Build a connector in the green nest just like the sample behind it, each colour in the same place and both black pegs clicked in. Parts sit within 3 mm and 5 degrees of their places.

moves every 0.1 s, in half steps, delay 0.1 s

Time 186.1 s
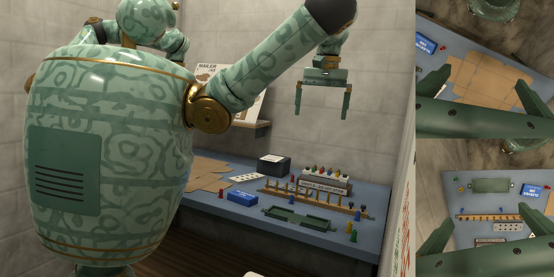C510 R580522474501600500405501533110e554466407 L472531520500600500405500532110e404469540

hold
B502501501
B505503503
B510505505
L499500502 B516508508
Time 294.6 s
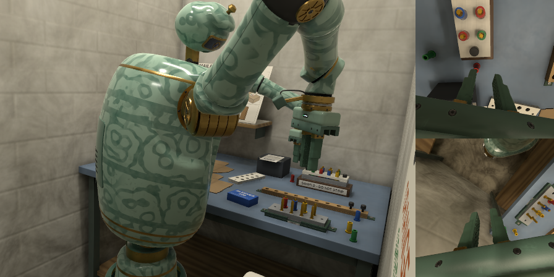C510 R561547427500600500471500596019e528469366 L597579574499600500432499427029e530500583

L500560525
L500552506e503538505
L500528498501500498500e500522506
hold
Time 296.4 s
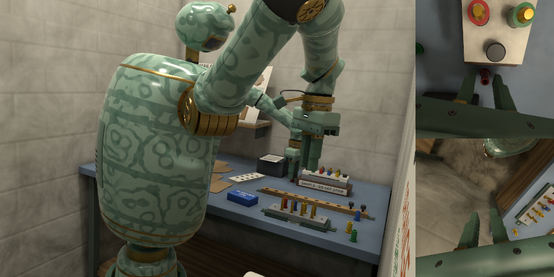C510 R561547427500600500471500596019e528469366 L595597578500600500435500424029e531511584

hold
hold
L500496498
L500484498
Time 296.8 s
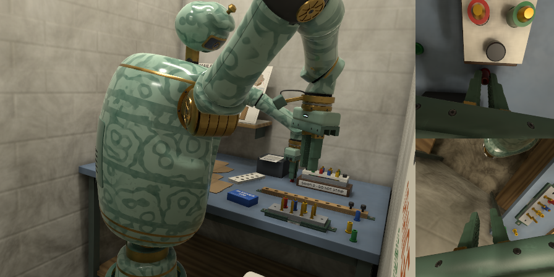C510 R561547427500600500471500596019e528469366 L595597578500600500435500424012e531511584

L498468500500502498500
L498450500500510500500
L500436500500518500500
L499420496500526500500
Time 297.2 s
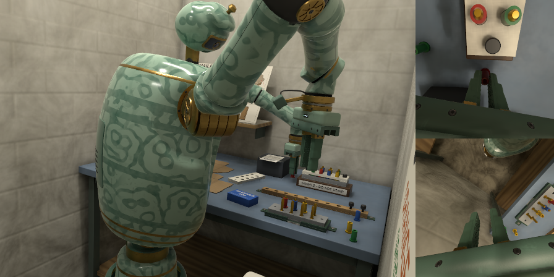C510 R561547427500600500471500596019e528469366 L595589578500600500431500428012e529506586

L497412486499532502500
L489434455499534502500
L481466424500534500500
L476488407500534500500e502472485
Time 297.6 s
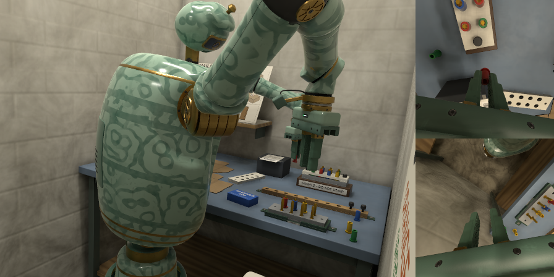C510 R561547427500600500471500596019e528469366 L594574571501600500415500447012e526498586

L474496399500534502500
L474498397499534502500
L474500397498536500500
L472500398498536500500
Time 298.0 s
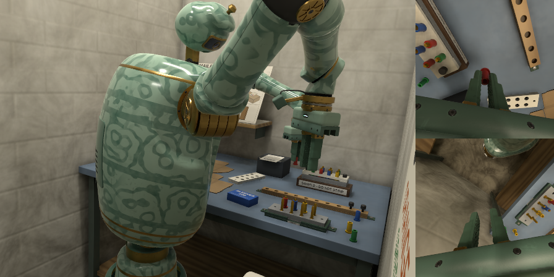C510 R561547427500600500471500596019e528469366 L587573546500600500403500474012e529494580

L472498398498536500500
L474498399500534500500
L474500397500534500500
L474500397498534500500
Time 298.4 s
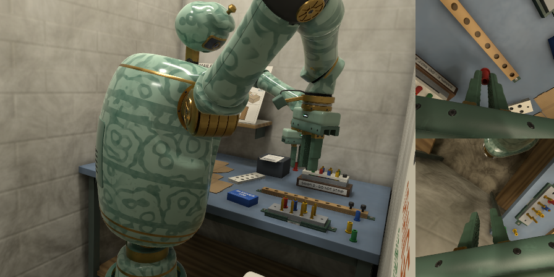C510 R561547427500600500471500596019e528469366 L581573524500600501400500501012e534492571

L472500400498536500500
L472498400498536500500
L472498398498534500500
L472500398500534500500
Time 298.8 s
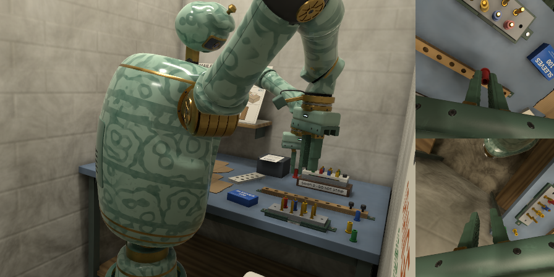C510 R561547427500600499471500596019e528469367 L576573504500600500403500525012e540492558

L472500400500534500500
L475502409498532500500
L479510425498526500500
L489526455498514499500
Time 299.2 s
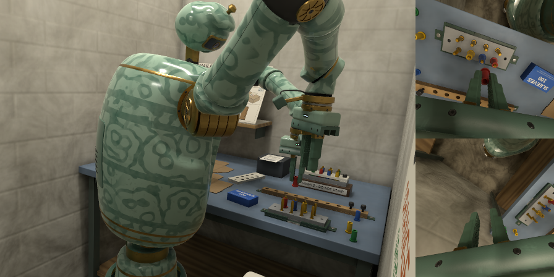C510 R561547426500600499471500596019e528469367 L570573484500600501412499548012e543495543

L496538483
L498526499
L499508502500500500500
hold
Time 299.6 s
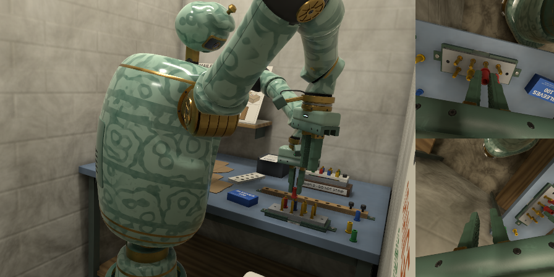C510 R561547427500600500471500596019e528469366 L569579480500600500414500552012e544498542

hold
hold
L500504502
L499506502
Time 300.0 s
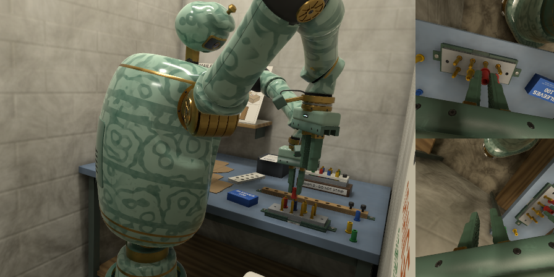C510 R561547427500600500471500596019e528469366 L570580480500600500414500552012e544499542

L499508502
L499508502
L498508500
L498508500
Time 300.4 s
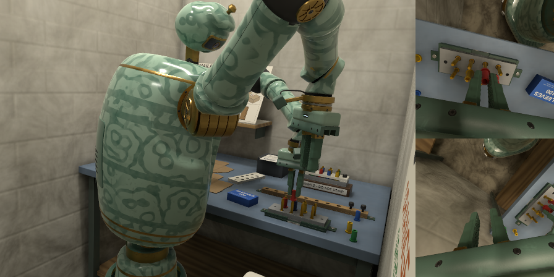C510 R561547427500600500471500596019e528469366 L569582480500600500414500552012e545500542

L498510500
L498508500
L500504500
hold
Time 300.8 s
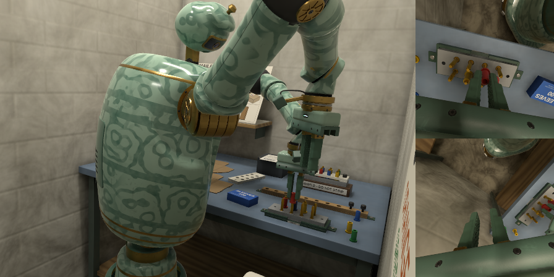C510 R561547427500600500471500596019e528469366 L569584480500600500414500552012e545501542

hold
hold
L498516500
L498530500
L500534498
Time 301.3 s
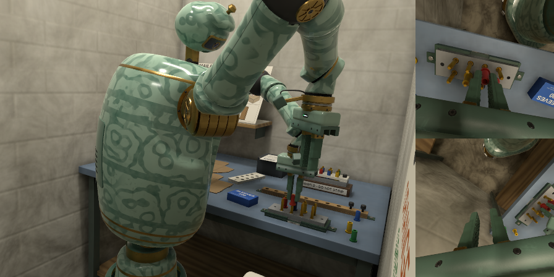C510 R561547427500600500471500596019e528469366 L569587481500600500414500551012e545503541

L500530498500500500510
L498518500500500500507
hold
hold
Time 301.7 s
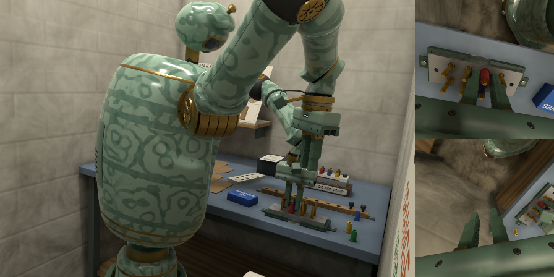C510 R561547427500600500471500596019e528469366 L569591480499600500414500552019e546506541

L500494500
L500470500
L500446500
L498438500
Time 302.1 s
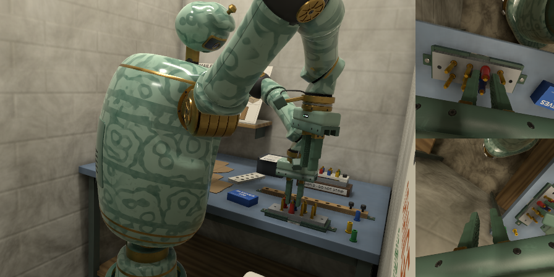C510 R561547427500600500471500596019e528469366 L569585480500600500414500551019e545502541

L498444500
L500468500500500500500
L500490500
hold
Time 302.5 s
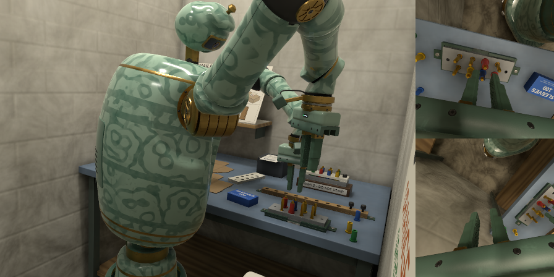C510 R561547427500600500471500596019e528469366 L569578480500600500414500552019e544497542

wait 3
B503497497
B509491492
L501500498 B515486487
B518482483
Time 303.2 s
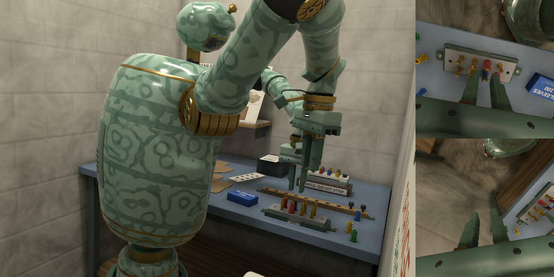C510 R563547424500600499472501596019e530469363 L572578477500600500415500553019e550497538

B520479481
B521479481
B520481482
B517484485
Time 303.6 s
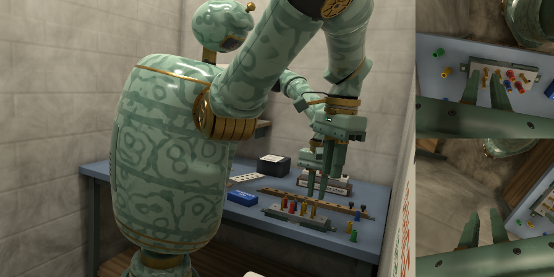C510 R571547412500600500478500597019e534469353 L584578465500600500418500558019e565497527

B511488489
B505494495
hold
hold
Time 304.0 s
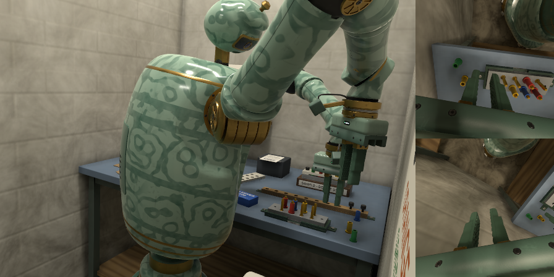C510 R575547406500600500480500598019e536469350 L588578459500600500420500560019e569497523

hold
hold
hold
hold
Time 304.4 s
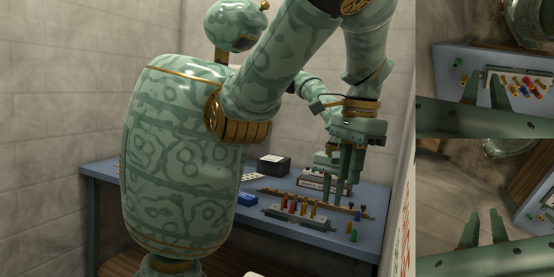C510 R575547406500600500480500598019e536469350 L588578459500600500420500560019e569497523

hold
hold
L505500526500496500509
L513498557500490500500
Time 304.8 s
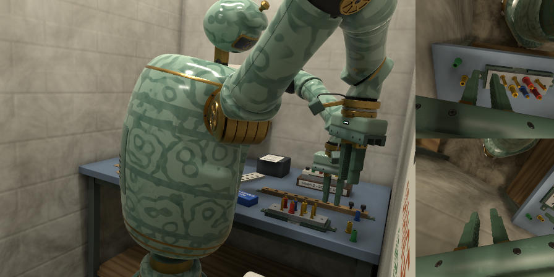C510 R575547406500600500480500598019e536469350 L589578463500600500419500558028e569497525

L517498582500486500500
L521498596500484500500
L522500602500484500500
L523500604502484500500
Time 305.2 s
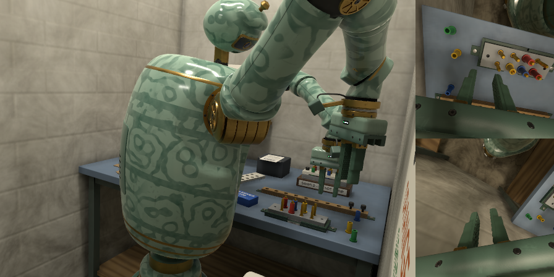C510 R575547406500600500480500598019e536469350 L593578481500600499413501549028e567495542

L523500606502482501500
L523498606500482502500
L521498604502484500500
L521498604502482500500
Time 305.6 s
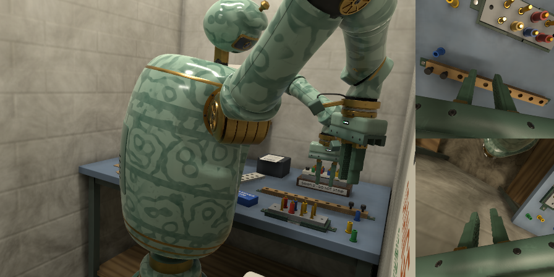C510 R575547406500600500480500598019e536469350 L598578504500600500407500537028e561495559

L523498604502482500500
L523500604502482500500
L521500604500484502500
L521498604500484500500
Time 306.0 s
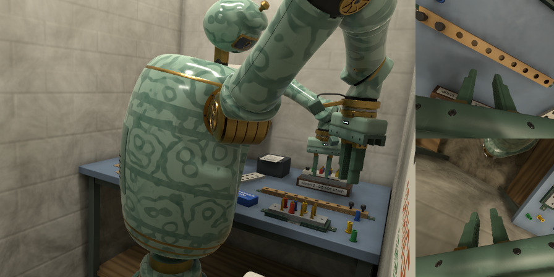C510 R575547406500600500480500598019e536469350 L603577527500600499403500524028e554497572

L521498604502482500500
L521498604502482500500
L522498602502482500500
L522500602502482500500
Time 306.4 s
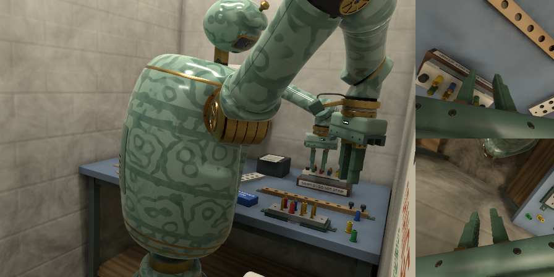C510 R575547406500600500480500598019e536469350 L608577549500600500401500511028e547500580

L521500604500482500500
L520498602500484500500
L522498602502484500500e495528512
L520500602502482500500e500532508
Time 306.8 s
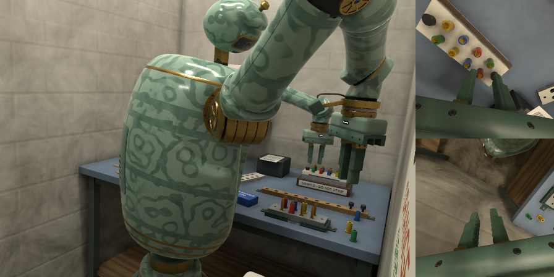C510 R575547406500600500480500598019e536469350 L614577572500600499400500498028e545505584

L520500602502482500500
L521504596502484500500
L517526574502488500500
L511550551502492500500
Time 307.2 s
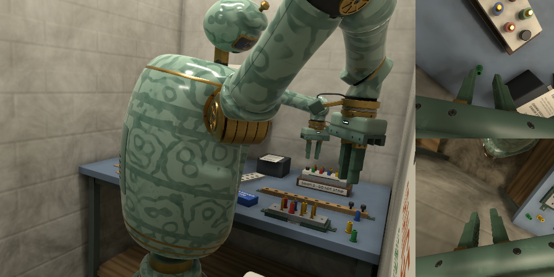C510 R575547406500600500480500598019e536469350 L618580593499600500401499486028e548512582

L506558525
L502554508
L501532498
L501510498
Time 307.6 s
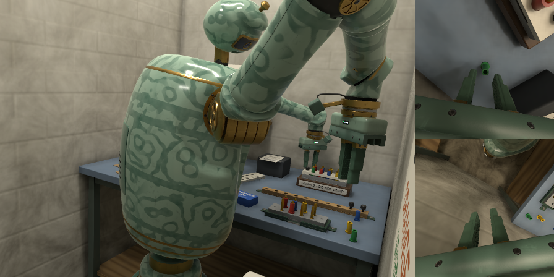C510 R575547406500600500480500598019e536469350 L619590596500600500401500484028e551519580

hold
hold
L500512498
L498524499
